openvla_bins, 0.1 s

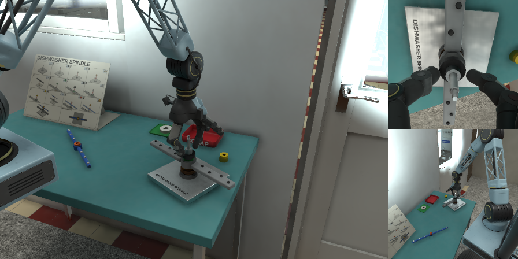R -19 55 1090, 3 88 48, 71 -35 61, 40, tips 0 -33 176, 30 121 160, 0 31 178, -30 125 157. Camera 669, 1 -89 -45

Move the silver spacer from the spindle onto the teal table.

128 128 128 128 128 128 52 128 130 128 128 128 128 128 126 128 128 128 128
